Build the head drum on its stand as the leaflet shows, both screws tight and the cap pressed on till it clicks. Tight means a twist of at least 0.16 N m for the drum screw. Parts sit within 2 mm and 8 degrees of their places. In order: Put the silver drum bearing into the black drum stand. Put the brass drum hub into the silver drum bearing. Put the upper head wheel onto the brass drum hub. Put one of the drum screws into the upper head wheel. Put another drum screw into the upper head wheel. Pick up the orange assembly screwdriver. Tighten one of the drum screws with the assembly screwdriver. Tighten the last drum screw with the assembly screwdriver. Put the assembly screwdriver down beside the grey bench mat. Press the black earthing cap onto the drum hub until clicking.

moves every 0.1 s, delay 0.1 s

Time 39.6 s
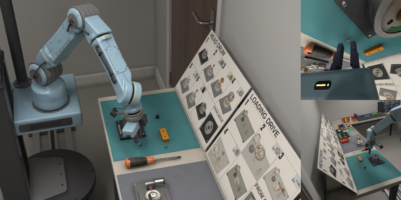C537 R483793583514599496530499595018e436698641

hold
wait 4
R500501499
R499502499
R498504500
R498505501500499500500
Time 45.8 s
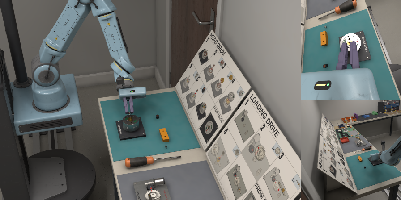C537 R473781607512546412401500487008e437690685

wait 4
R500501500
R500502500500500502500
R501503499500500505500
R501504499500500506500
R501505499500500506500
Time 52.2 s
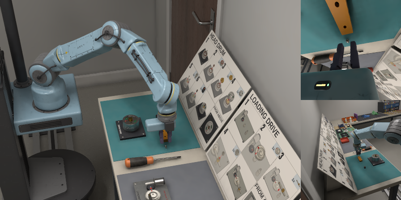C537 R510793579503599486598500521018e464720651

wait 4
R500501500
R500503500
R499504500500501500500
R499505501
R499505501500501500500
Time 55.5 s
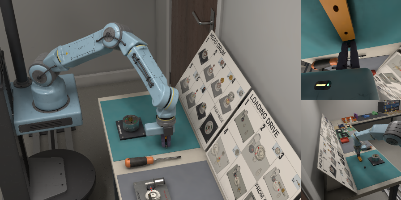C537 R509798579503599486598500518007e465722650

R499493500501500500500
R497486502503500501500
R488480508512501502500
R479480515522501504500
R471481518530501506500
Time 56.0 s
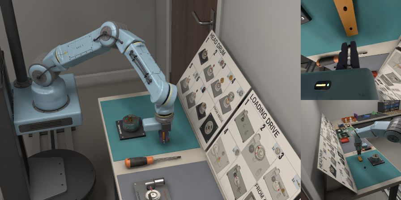C537 R504791582500600503599500517007e460718646

R468485521534501507500
R466486522536501507500
R466484523537501507500
R467483522537501506500
R468484521536501506500
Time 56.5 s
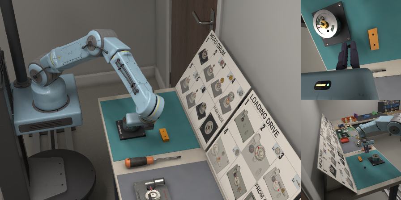C537 R487783595491577563599500514007e450718628

R470487519533501505500
R476493515527501504500
R485501509517500503500
R494508504508500501500
R498508502
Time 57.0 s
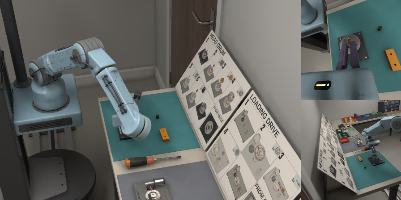C537 R477780601489546588599500513007e441720616

R499503500501500500500
R500500500
hold
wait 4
R500502500
R500504500500500498500
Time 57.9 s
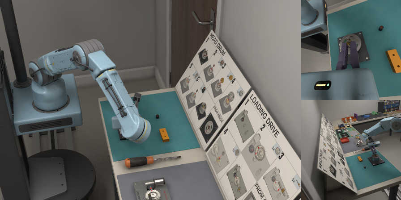C537 R477782601489545588599499513007e441721616

R500505500500500497500
R500505501
R501506501500500499500
R501505500
R500503499
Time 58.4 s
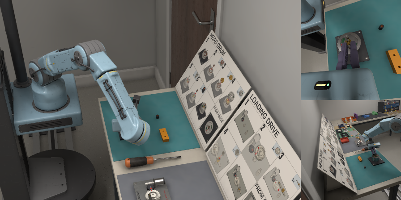C537 R477784602490546588599496513007e442722616

R500500500
hold
hold
hold
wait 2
R499497499
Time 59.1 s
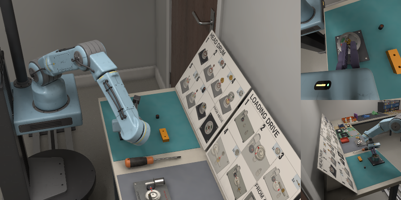C537 R477784602490546588599496513007e442722616

R499495499
R500496500
hold
hold
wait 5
R500502500499500500500
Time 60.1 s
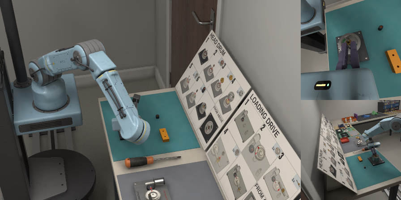C537 R477783602490546588599496513007e442721616

R500504500
R500504500
R499503499
R499503500
R500503500
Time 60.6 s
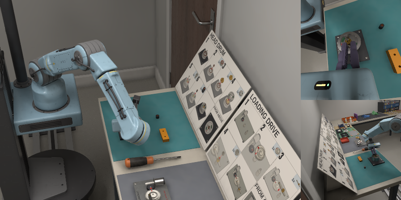C537 R477785602490547588599496513007e442722616

R501503500
hold
hold
R500500500500500500510
R500500500500500500505
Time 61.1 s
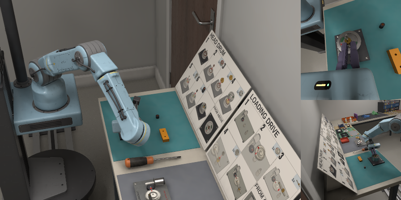C537 R477785602490546588599497513007e443722616

hold
hold
hold
R501499500
hold
R501499500
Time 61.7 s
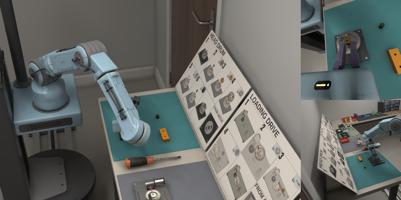C537 R478785602490546588599497513013e443722616

hold
hold
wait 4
R500492500
R500485497499502500539
R498483485497512500500
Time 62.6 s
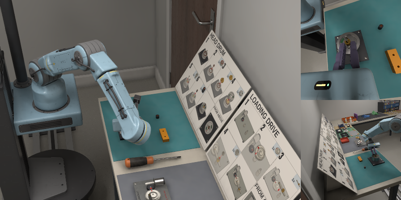C537 R478782601491547588599497512013e442720616

R497488472495522500500
R496496464497529501500
R496502460501532501500
R494505457504534500500
R494505456504534499500e495509488
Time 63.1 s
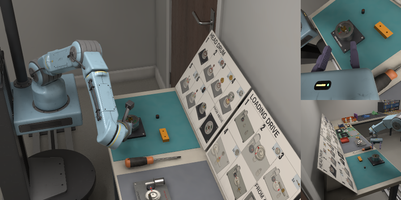C537 R475780584530549582594498466052e439719614

R495505456502534499500e499509492
R494505455501534500500e506511496
R494505455501534501500
R494505455501533500500
R494505459500531500500
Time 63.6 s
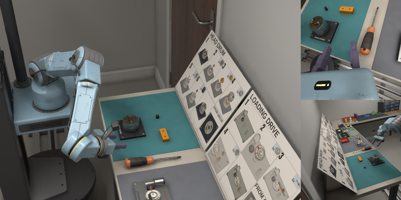C537 R471782558576547545550500414052e441728610

R494505465500527500500
R496503475500519500500
R498503484500512500500
hold
R500501499
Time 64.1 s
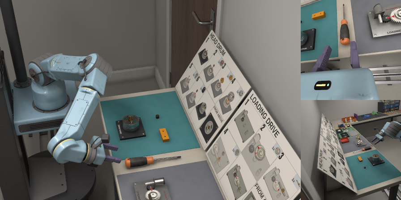C537 R469784546586547519521500402052e447734611

R500500500500500500500
R500500500
hold
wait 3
R505503502e507507503
R510507505500500501500e512510506
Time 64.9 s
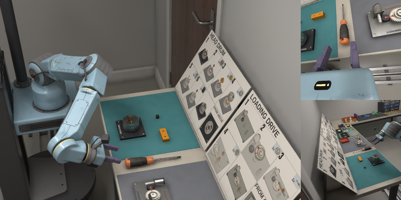C537 R469784546586547519521500402052e448735611

R518513508500501502500e516511510
R522515509500501502500e518513512
R524518510500500502500
R522519509
R515515506
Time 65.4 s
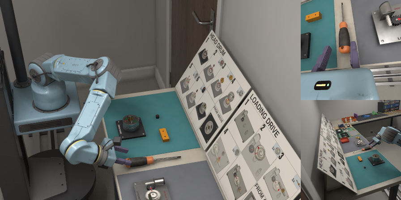C537 R479791550585550518521500402052e457743616

R509511503
R503506501
R502502500
hold
R500500500500501500460
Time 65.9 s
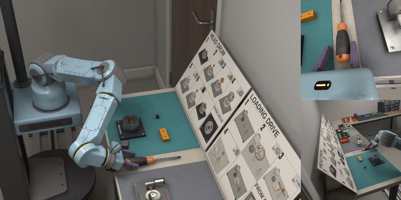C537 R483795551585550518521500402052e459745617

R500500500500501500460
R500500500500500501460
R500500500500499500460
R500500500500500500490
R500499500500500500490
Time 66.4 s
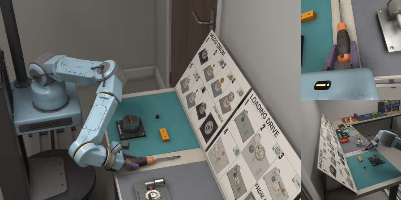C537 R483796551585550518521500402033e459745617

R500499500500500500490
hold
R500500500
hold
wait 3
R494498499
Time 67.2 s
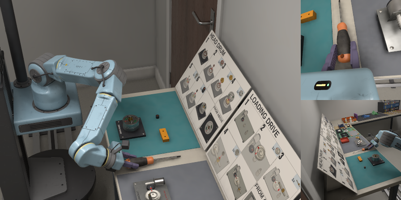C537 R483795551585550518520500402032e459745617

R487496497
R475496494500499500500
R469499492e482491484
R474501493500499500500e486496486
R485504497500499500510
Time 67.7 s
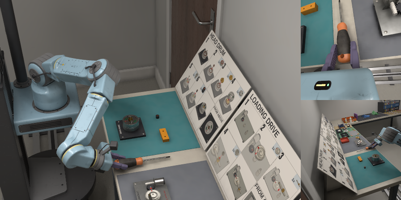C537 R471795548584550519521500402032e452741612

R493503499
hold
hold
R500501500500500499500
R501501500500500497500
